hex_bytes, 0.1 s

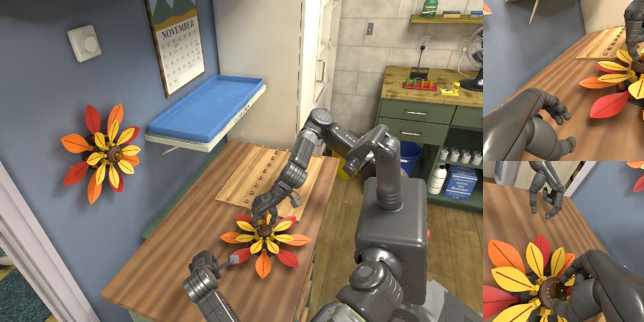R 28 820 771, 0 100 1, -99 0 -13, 16, tips 15 25 124, 15 69 125, 7 43 70, -10 41 60, -21 39 55. L -138 856 620, 23 93 30, 45 17 -88, 26, tips 15 -26 124, 24 -68 126, 6 -67 125, -10 -40 66, -21 -39 60. Base. Camera 920, -4 57 82, 100 6 0

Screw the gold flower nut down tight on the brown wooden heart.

8008008008048055EED39800800800800800800800800800800800800800800800800800800800800800B95800800800800800800800800800800800800800800800800800800
